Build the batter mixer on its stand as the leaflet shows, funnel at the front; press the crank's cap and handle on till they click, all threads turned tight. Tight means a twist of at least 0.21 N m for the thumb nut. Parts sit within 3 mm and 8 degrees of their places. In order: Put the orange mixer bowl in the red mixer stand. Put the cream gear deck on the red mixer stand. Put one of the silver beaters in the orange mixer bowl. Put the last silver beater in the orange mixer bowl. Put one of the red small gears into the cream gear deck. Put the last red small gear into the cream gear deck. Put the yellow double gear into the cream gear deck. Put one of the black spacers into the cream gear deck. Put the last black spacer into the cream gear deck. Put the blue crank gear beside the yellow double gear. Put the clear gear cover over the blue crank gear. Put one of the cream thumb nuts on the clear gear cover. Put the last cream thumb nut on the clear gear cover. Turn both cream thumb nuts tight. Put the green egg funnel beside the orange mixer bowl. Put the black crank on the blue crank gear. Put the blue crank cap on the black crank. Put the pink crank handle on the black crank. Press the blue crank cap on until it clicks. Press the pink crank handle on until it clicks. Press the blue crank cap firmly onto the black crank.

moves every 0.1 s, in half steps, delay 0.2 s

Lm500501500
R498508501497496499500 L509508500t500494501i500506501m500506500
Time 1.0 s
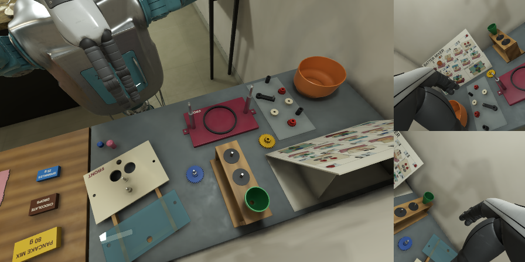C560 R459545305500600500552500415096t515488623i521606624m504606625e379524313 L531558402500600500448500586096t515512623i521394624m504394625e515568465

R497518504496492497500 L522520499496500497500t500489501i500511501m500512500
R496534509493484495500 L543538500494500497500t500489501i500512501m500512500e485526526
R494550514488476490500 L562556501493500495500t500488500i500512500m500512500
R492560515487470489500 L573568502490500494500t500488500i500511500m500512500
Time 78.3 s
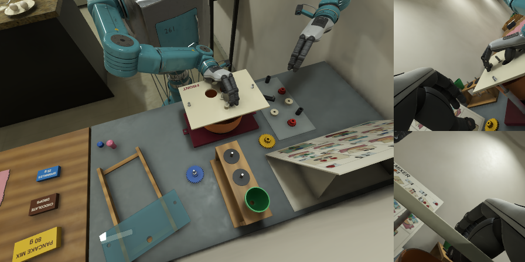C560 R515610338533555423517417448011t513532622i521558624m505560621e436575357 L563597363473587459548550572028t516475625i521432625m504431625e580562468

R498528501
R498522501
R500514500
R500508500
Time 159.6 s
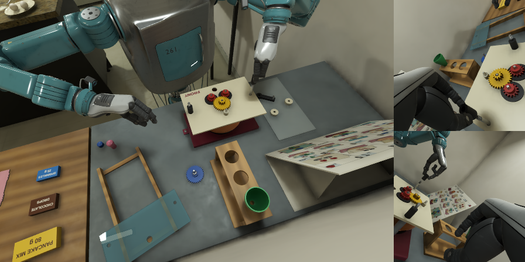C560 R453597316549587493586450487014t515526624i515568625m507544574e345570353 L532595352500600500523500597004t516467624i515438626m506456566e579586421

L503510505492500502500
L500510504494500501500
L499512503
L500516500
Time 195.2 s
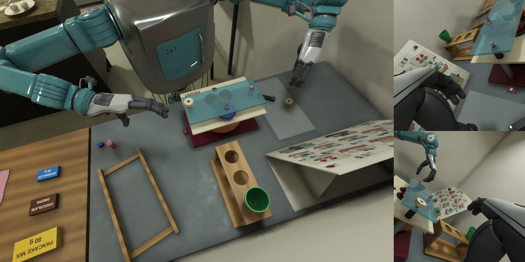C560 R452597316550587492586450487096t515464607i521630607m504631608e344574353 L573613363499600500528500596046t515484624i524423625m506423625e585593451

L519584506500494500500
L508564502
L503540501
L500520500
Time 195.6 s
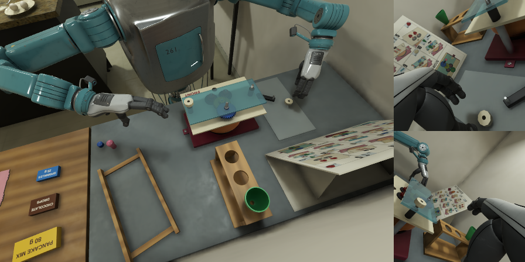C560 R452597316549587492586450487096t515464607i521630607m504631608e344574353 L578629364500600500524500597046t515484624i524423625m506423625e584598457

hold
hold
L500500500
hold
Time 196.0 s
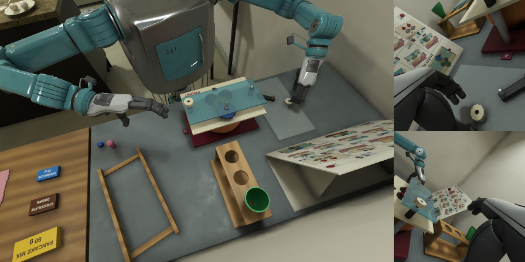C560 R452597316549587492586450487096t515464607i521630607m504631608e344574353 L578632364500600500524500597046t515484624i524423625m506423625e583599457

hold
Ri500499501
Rt500505505i501494507m500496504
Rt502512511i502489510m501489510
Rt502518514i503483513m502483514
Rt502518511i502484510m502482512
Rt501513506i501486507m501486508
Rt498507503
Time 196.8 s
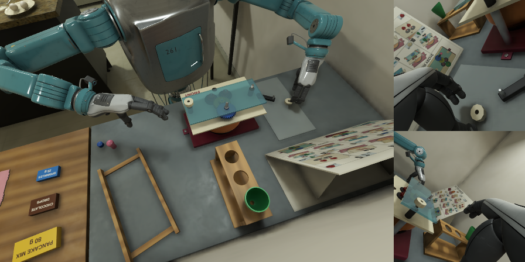C560 R452597316549587492586450487096t517478619i524617619m506618620e344574353 L578632364500600500524500597046t515484624i524423625m506423625e583599457

Rt498503501
hold
Rt500507501i500495501m500497500 Lt500499500
Rt500512501i500489501m500492500 L497510499i499501500m500501500
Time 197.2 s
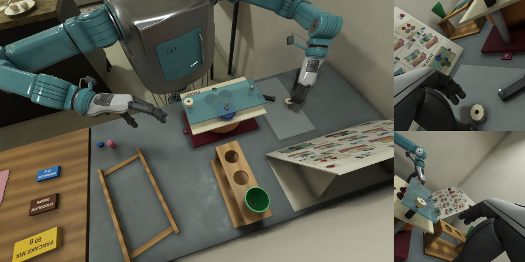C560 R452597316549587492586450487096t515488623i524606624m506607625e344574353 L578632364500600500524500597046t515484624i524423625m506423625e583599457

Rt500512501i500486501m500488500 L495524498
Rt500513500i500488500m500488500 L492538498i500501500
Rt500512500i500489500m500488500 L492544498
Rt500512500i500489500m500488500 L495536498
Rt500506500i500490500m500488500 L497526499
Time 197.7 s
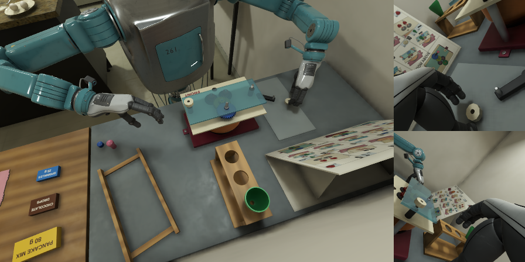C560 R452597316549587492586450487072t515504624i524589625m506593625e344574353 L577638364500600500524500597045t515483624i524424625m506424625e582601457

Rt500505500i500495500m500490500 L498514501
Rt500503500i500497500m500495500
Rt500503500m500497500
Ri500498500
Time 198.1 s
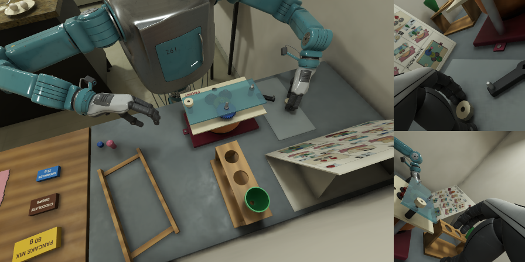C560 R452597316549587492586450487049t515514624i524578626m506579625e344574353 L576643364500600500524500597044t515483624i524424625m506424625e582603458

Rt500508499i500495499m500495499
Rt500501500i500499500m500499500 Lt500499500m501500500
Ri500501500m500501500 Lt500498500i500502500m501502500
Lt500495500i500505500m500505500
L499502498
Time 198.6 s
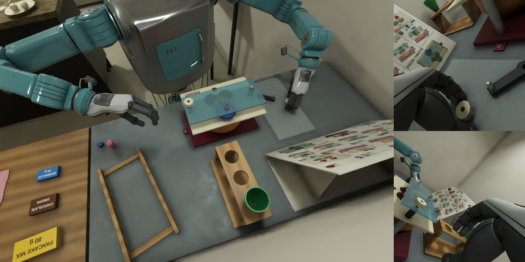C560 R452597316549587492586450487044t515517624i524576625m506576625e344574353 L576643364500600500524500597044t515483624i524424625m507424625e582603458

Li500505500m500505500
Lt500496500i500505500m500505500
Lt500496500i500505500m500505500
Lt500496500i500506500m500505500
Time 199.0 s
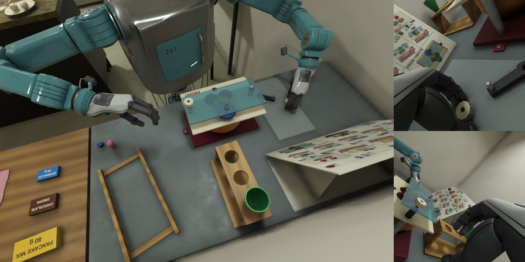C560 R452597316549587492586450487046t515516624i524577625m506577625e344574353 L576643364500600500524500597036t515480624i524428626m507430625e582603457

Lt500495500i500506500m500505500
Li499507500m500505500
Lt500495500i499508499m500505500
Lt500501500i499509499m500499500
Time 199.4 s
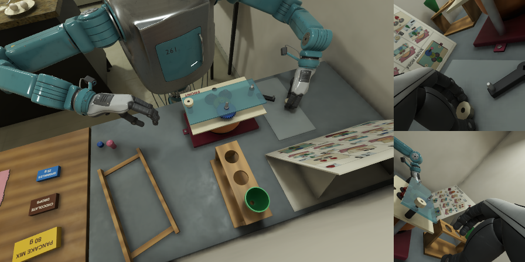C560 R452597316549587492586450487046t515516624i524577625m506577625e344574353 L576642364500600500524500597026t515475624i524432626m506436625e582603457

Lt500499499i500503499m500501499
Lt500491498i499504498m500505498
Lt501482496i499508497m500508497
L501500502t502478494i498511497m499510496
